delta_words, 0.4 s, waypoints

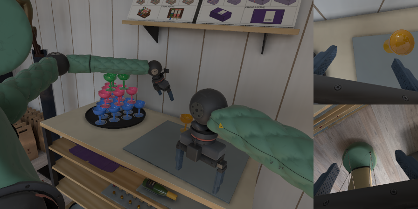R 133 376 429, 0 100 0, 72 0 -69, 110. L 81 393 1150, 40 87 30, 59 0 -80, 108. Base. Camera 611, 2 37 93, 100 -6 0

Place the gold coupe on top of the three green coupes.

R right 1 near 1 L right 124 down 76 near 66 ccw 9 B500500500
